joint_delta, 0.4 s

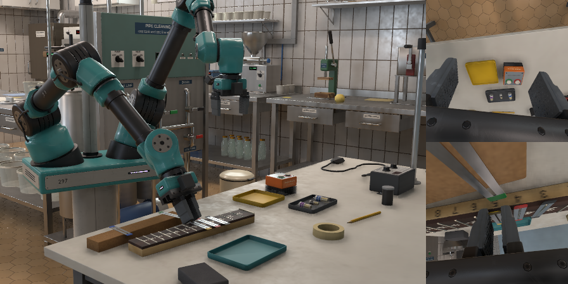R joints -11 64 78 -72 16 61, 866 -52 40, 56 13 -82, -19 98 3, 14. L joints -9 19 113 -25 54 24, 535 277 247, 0 0 -100, 0 100 0, 94. Camera 1940 -651 438, -84 52 -17, 52 85 1

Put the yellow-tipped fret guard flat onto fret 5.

R502501501494497506515
